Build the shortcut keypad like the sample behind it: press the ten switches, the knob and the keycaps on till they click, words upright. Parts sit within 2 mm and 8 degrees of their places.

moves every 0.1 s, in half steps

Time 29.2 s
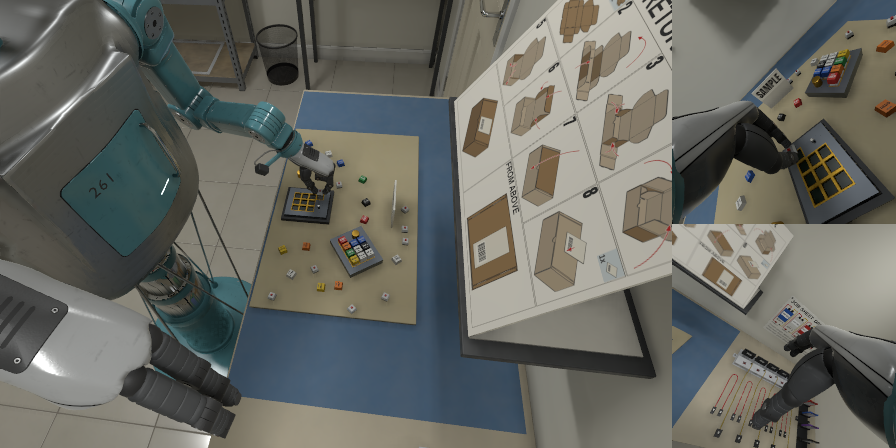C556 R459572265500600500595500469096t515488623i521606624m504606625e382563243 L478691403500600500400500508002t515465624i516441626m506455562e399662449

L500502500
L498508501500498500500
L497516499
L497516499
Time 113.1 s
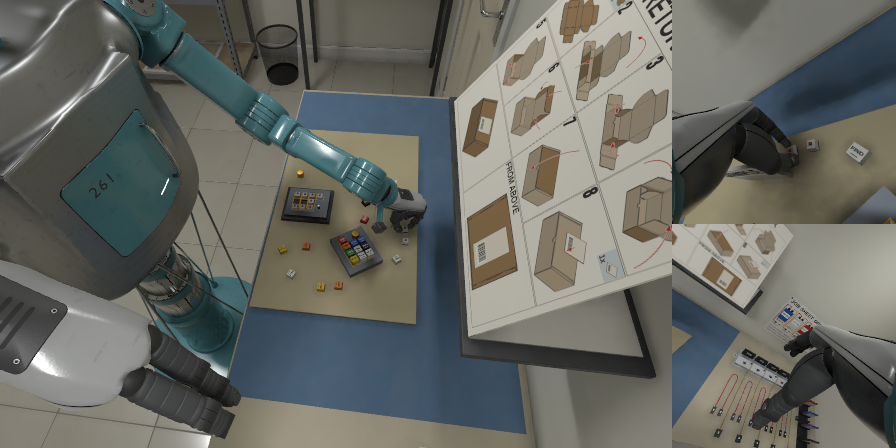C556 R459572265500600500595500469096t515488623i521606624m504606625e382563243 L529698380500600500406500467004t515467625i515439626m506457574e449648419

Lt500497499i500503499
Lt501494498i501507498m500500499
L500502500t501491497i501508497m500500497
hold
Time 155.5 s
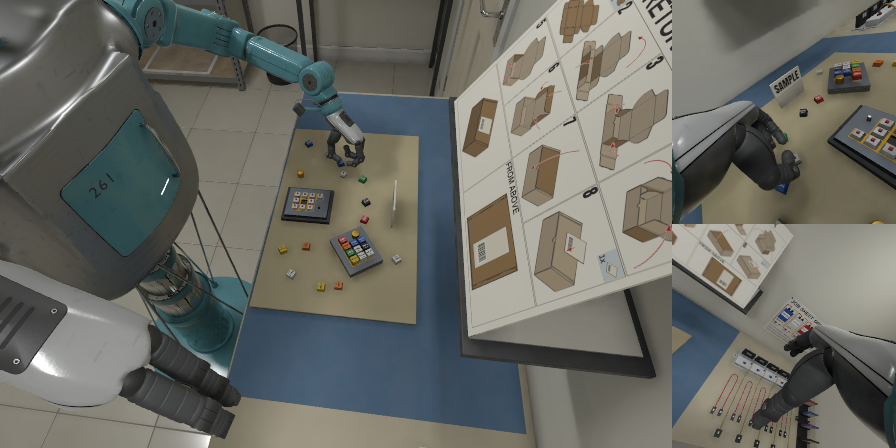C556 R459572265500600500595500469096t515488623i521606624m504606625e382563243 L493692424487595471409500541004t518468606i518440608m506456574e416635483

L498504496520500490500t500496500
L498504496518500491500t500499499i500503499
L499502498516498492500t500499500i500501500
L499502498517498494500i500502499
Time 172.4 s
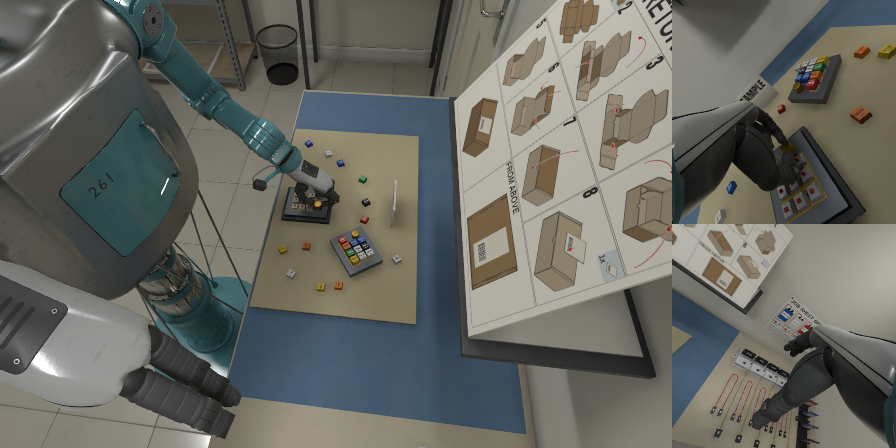C556 R459572265500600500595500469096t515488623i521606624m504606625e382563243 L477695395500600500401500513008t518471607i518439609m507456567e407659455

L502484499i500499500
Li500498500m500501504
L500500500i500498499m500501505
Lm500500505
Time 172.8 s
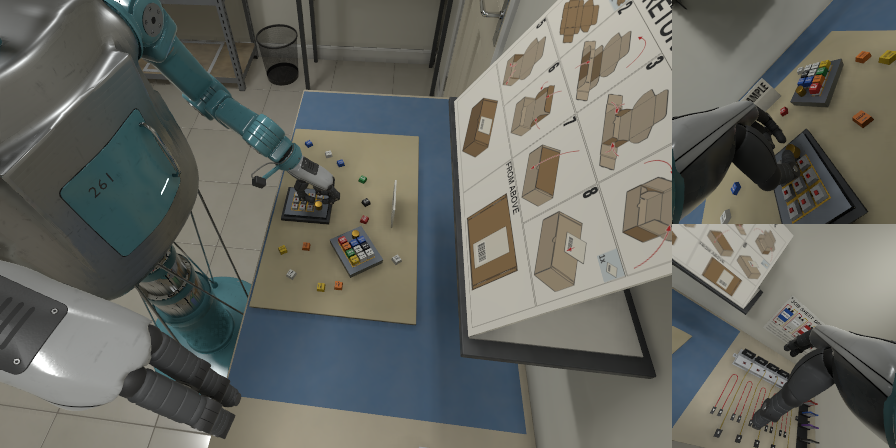C556 R459572265500600500595500469096t515488623i521606624m504606625e382563243 L478693395500600500401501513007t518469607i518437609m507457570e408659455

Lt500497500i500504499m500500504
Lt500495500i500505500
L500502500501500502500i500505500
L502504499
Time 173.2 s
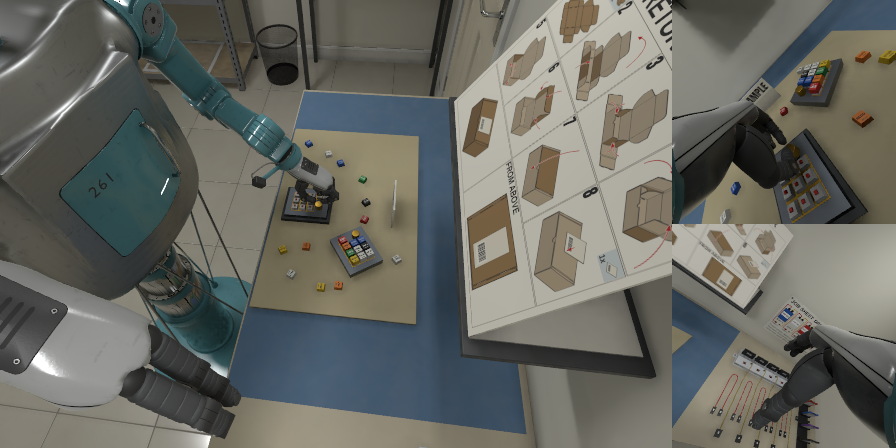C556 R459572265500600500595500469096t515488623i521606624m504606625e382563243 L478693395500600500401500513001t518465607i518442608m507457574e408659455

L502504499
L500504500t500503500
L500504500t500499498i501505498m500500499
L500504500t500500499i500501500m499500500
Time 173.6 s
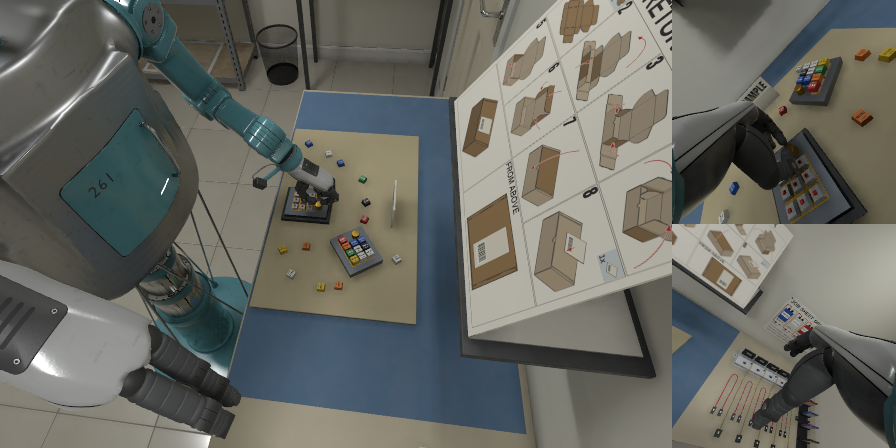C556 R459572265500600500595500469096t515488623i521606624m504606625e382563243 L478694395500600500401500513000t518465606i519444608m507457574e408660454

L500506500t500498499i500502499
L500510500t500499501i500498501m500500501
L500514500
L498518501
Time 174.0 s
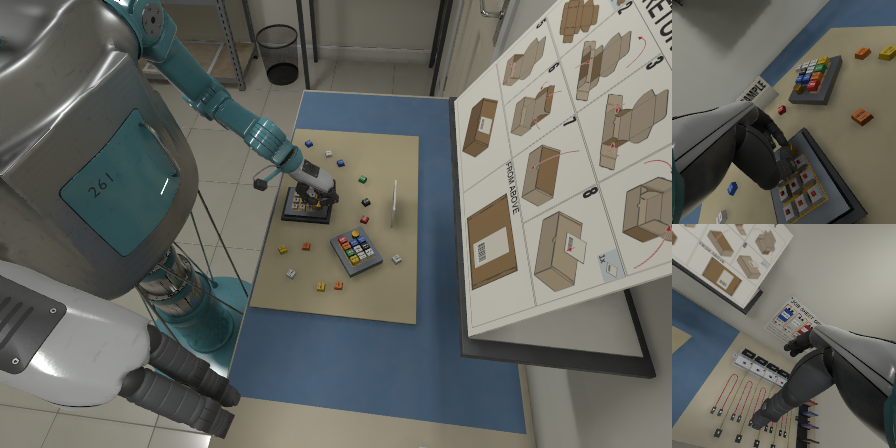C556 R459572265500600500595500469096t515488623i521606624m504606625e382563243 L478695395500600500401500513000t518463605i519445607m506457574e408660454

L498524501i499498502
Lt500501501i499499501
Lt500499500i500501500m500500499
Lt501496499i501504499m500500497
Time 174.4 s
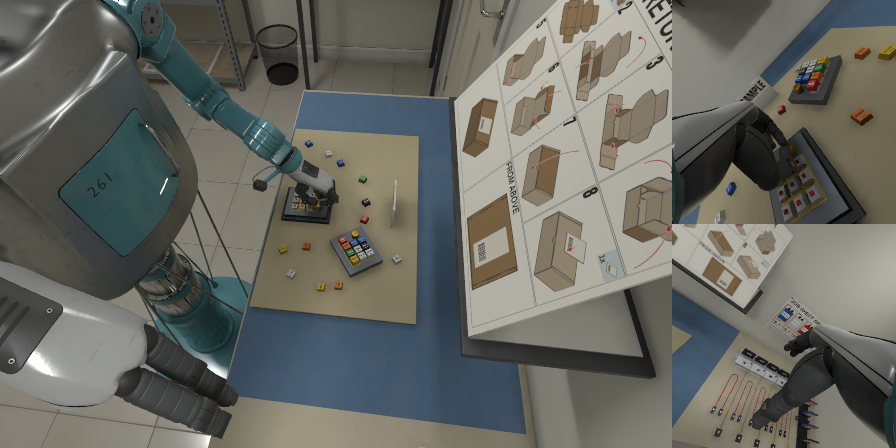C556 R459572265500600500595500469096t515488623i521606624m504606625e382563243 L478696395501600499401501513000t517463604i519445606m506457574e407660454

Lt501492498i501506498
L498518501i501506498m500500498
L496504500t501498500i500501500e504498504
L496490504501500502500t500506504i499494503m500500502
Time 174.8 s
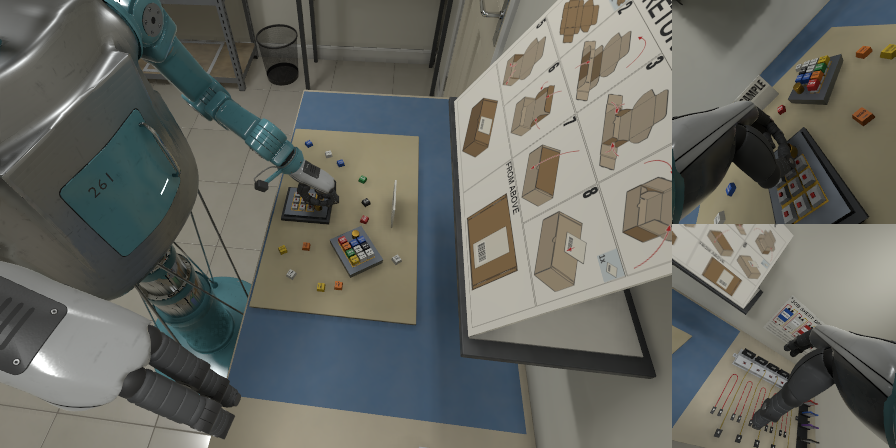C556 R459572265500600500595500469096t515488623i521606624m504606625e382563243 L478696395500600500401500512000t518459603i520447604m506457571e408660455

L498482523500494500500t500510503i498489503
L503480547500488500500t499511504i498489503m500500502
L508486583500480500500m500500501
L511488613500472500500t500503500m500500501
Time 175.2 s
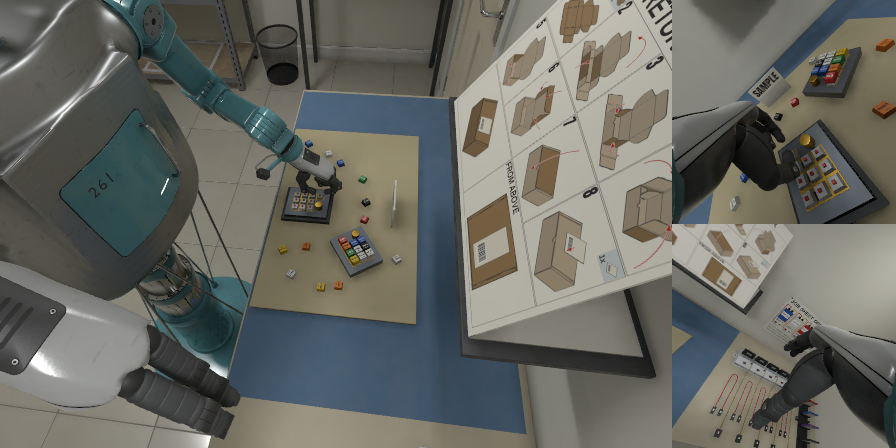C556 R459572265500600500595500469096t515488623i521606624m504606625e382563243 L479693405500600500400500504009t518470607i518436608m507457573e406657460

L512494628500468500500
L511496631502468499500
L511500622503470501500e470466548
L510502606500474500500e477470538
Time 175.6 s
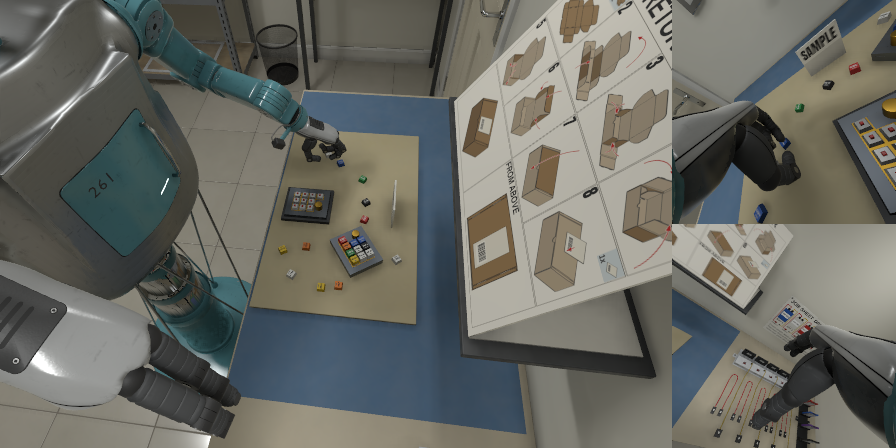C556 R459572265500600500595500469096t515488623i521606624m504606625e382563243 L481692431500600500402500482009t518470606i517435608m507457574e399650472

L509506581500480500500e480480523
L505508555502486499500e487490511
L503506528502492499500
hold
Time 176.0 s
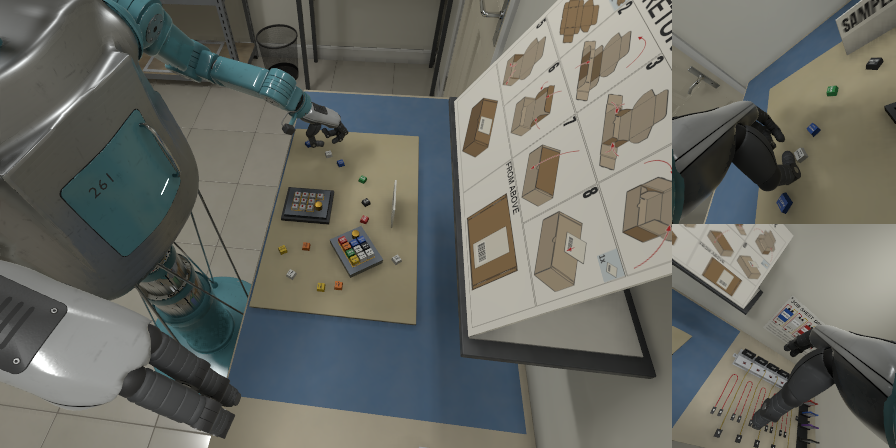C556 R459572265500600500595500469096t515488623i521606624m504606625e382563243 L482693444500600500404500471009t518470606i517435608m507457574e396647475

L500500500
hold
L499502498
L499516498
L501530497
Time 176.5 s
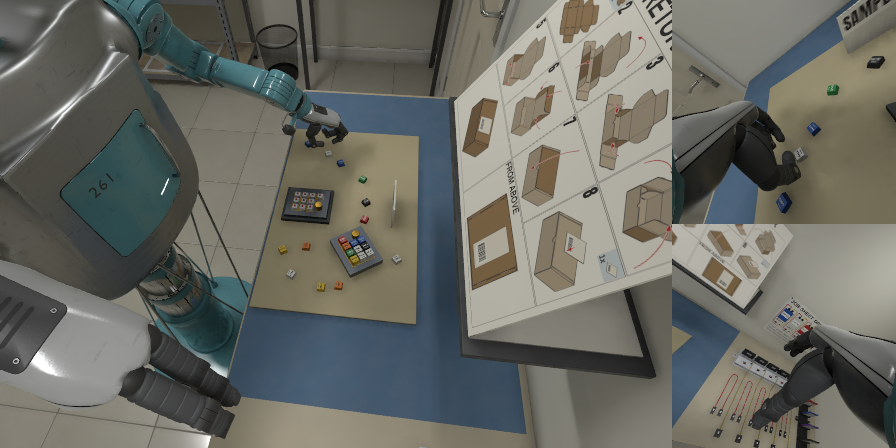C556 R459572265500600500595500469096t515488623i521606624m504606625e382563243 L482694444500600500404500471009t518470606i517435608m507457574e395647475

L502536499
L502536499
L500530500
L500520500
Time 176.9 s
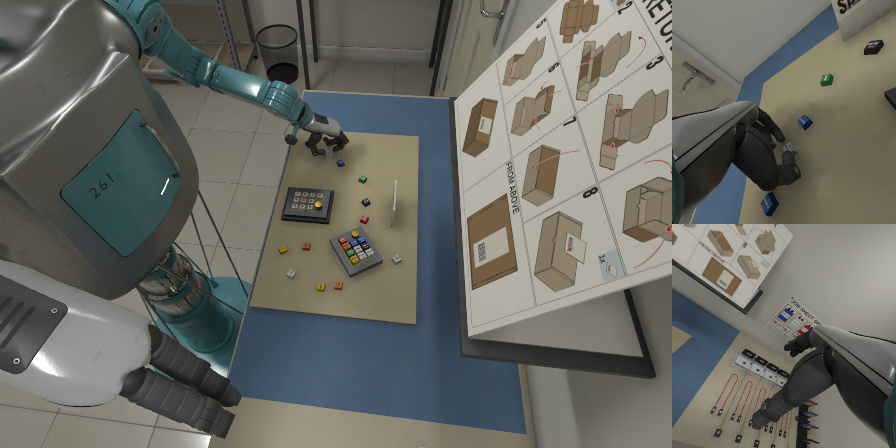C556 R459572265500600500595500469096t515488623i521606624m504606625e382563243 L483701444500600500404500471009t518470606i517435608m507457574e395649472

L500510500
L500506500
hold
hold
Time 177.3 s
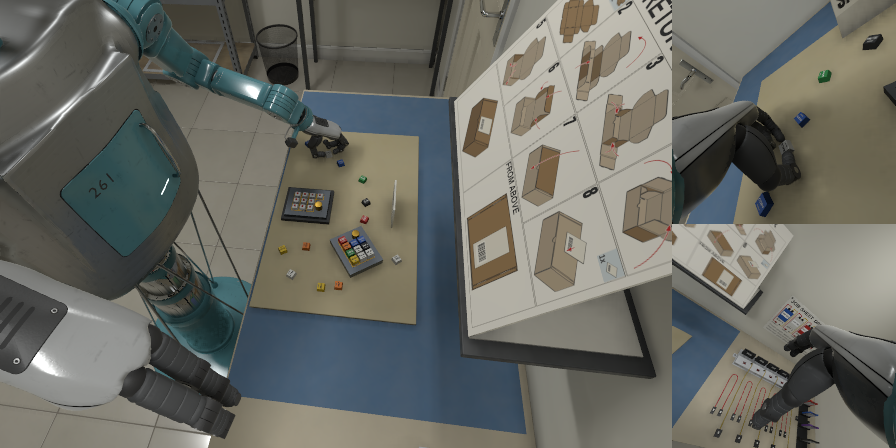C556 R459572265500600500595500469096t515488623i521606624m504606625e382563243 L483703444500600500404500471009t518470606i517435608m507457574e394650472

hold
Lt500495500i501505500
hold
Li501506500
Lt500501500i500501499
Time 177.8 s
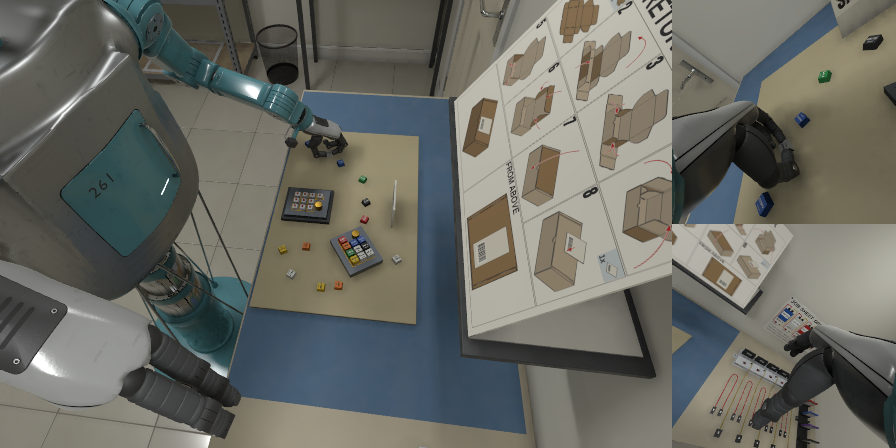C556 R459572265500600500595500469096t515488623i521606624m504606625e382563243 L483703444500600500404500471004t518467607i518439609m507457574e394650472

L500500500501500502500t500501499i500502498m500500499
Lt500500499i500503498m500500497
Lt500498499
Lm500500497
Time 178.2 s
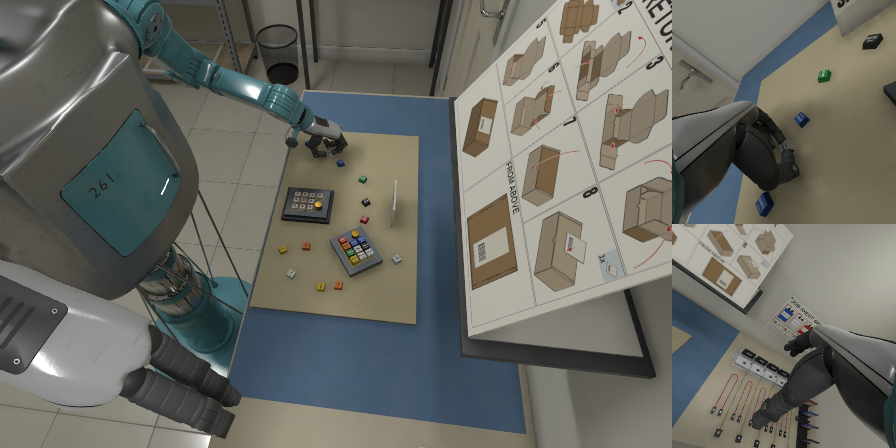C556 R459572265500600500595500469096t515488623i521606624m504606625e382563243 L483703444500600500404500471005t518468606i518440608m507457571e395650472

Lt500497499m500500497
Li500503499m500500497
Lm500500497
L500498500
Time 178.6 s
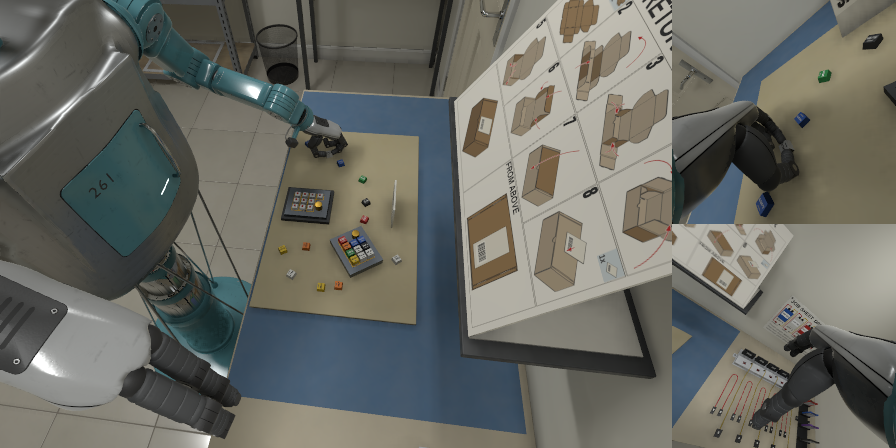C556 R459572265500600500595500469096t515488623i521606624m504606625e382563243 L483703444500600500404500471004t518468606i518440608m507457568e395650472

L498494501
L496490493500508500500
L492484479500526500500
L485480461500550500500
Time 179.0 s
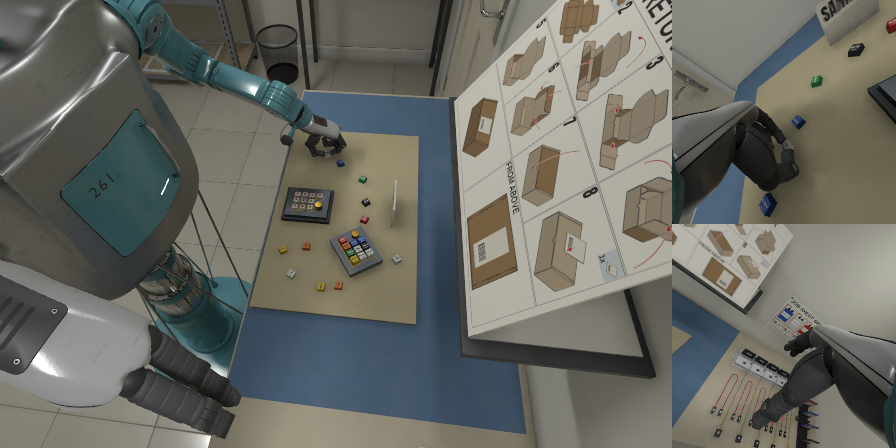C556 R459572265500600500595500469096t515488623i521606624m504606625e382563243 L481700441500600500401500483004t518468606i518440608m507457567e395648474

L477480444500572500500e520436564
L473482431500588500500
L470484426498596501500
L468486422498596501500
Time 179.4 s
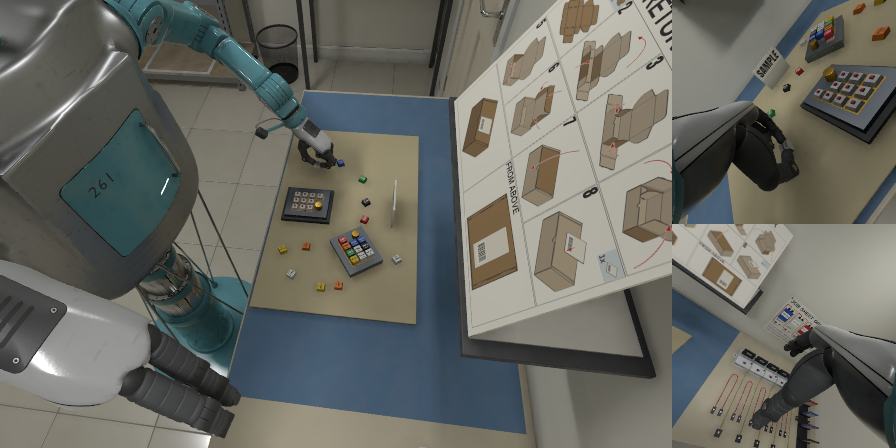C556 R459572265500600500595500469096t515488623i521606624m504606625e382563243 L476697427500600501411500545004t518468606i518440608m507457567e403633487

L468486422498596501500
L469486424498596501500
L469488428498596501500e586464493
L470490430498592501500e564506475
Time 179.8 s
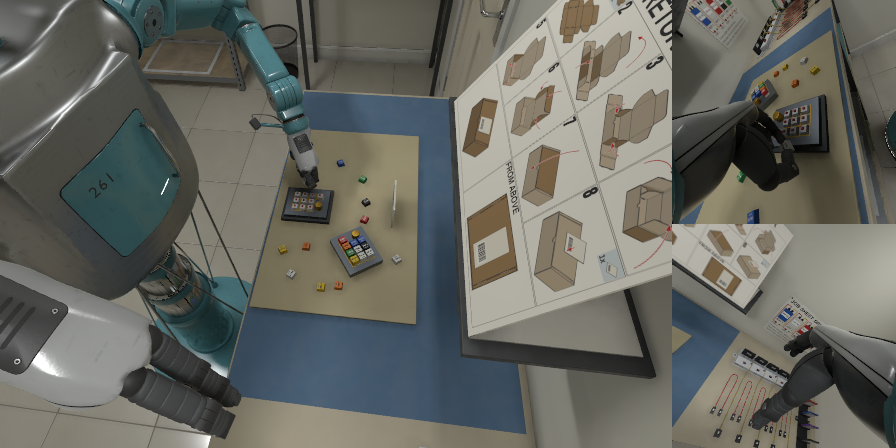C556 R459572265500600500595500469096t515488623i521606624m504606625e382563243 L469694411501600501460499591004t518468606i518440608m507457567e422621490

L471492432499588503500e548536463
L475494441496576502500
L482498455496556502500
L488500472498532501500
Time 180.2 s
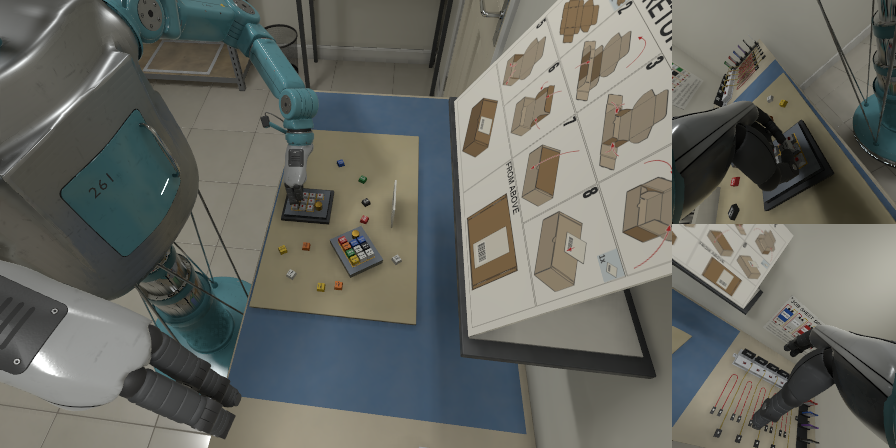C556 R459572265500600500595500469096t515488623i521606624m504606625e382563243 L464693400500600500507500600004t518468606i518440608m507457567e430628482

L494500487500514500500
hold
hold
hold
L501506502501498502500
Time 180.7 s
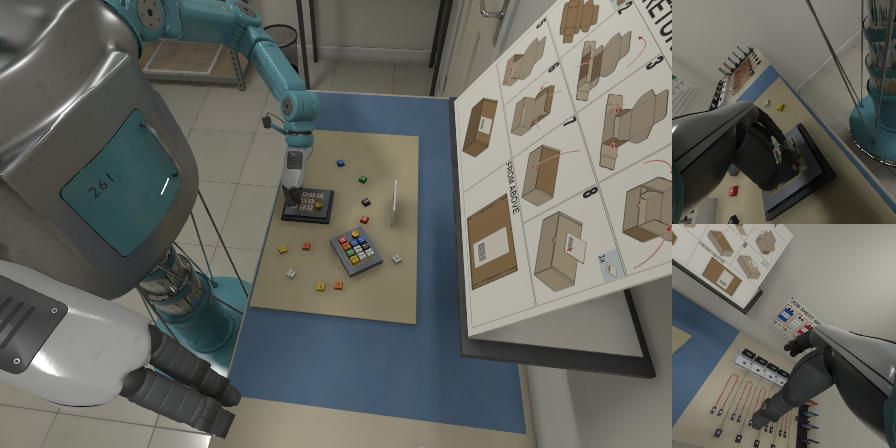C556 R459572265500600500595500469096t515488623i521606624m504606625e382563243 L464693399500600500510500600004t518468606i518440608m507457567e431630481

L502510504501496502500
L502512504
L501510502
L500508500
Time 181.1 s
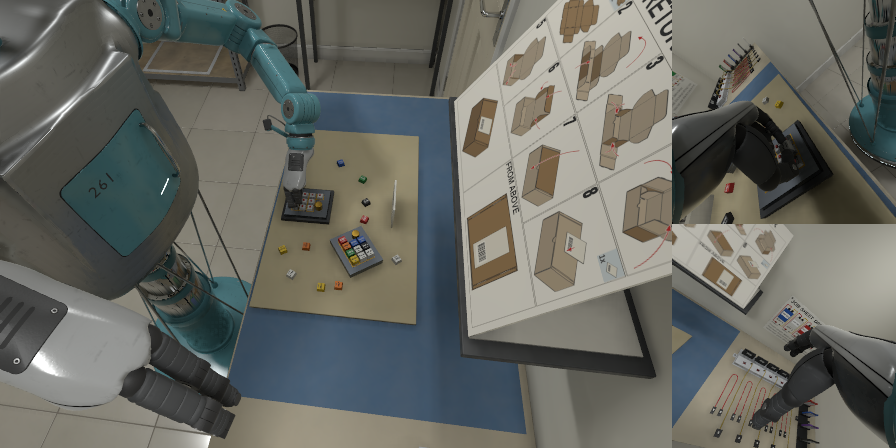C556 R459572265500600500595500469096t515488623i521606624m504606625e382563243 L464696400500600500508500600004t518468606i518440608m507457567e430630481

hold
L500500500
hold
Lt500498499i500502499m500499499
Lt500499500i500501500m500500499
L500502500t500501500i500499500m500501500
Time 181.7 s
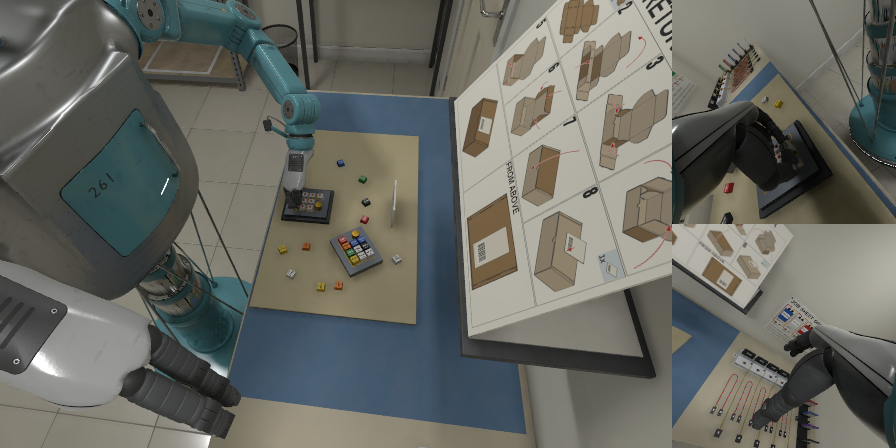C556 R459572265500600500595500469096t515488623i521606624m504606625e382563243 L464696400500600500508500600005t518468606i518440608m507456566e430631481

Lt500502500m500501501
Li500498500
Li500499500
L500496500t500499500i500499500m500500502
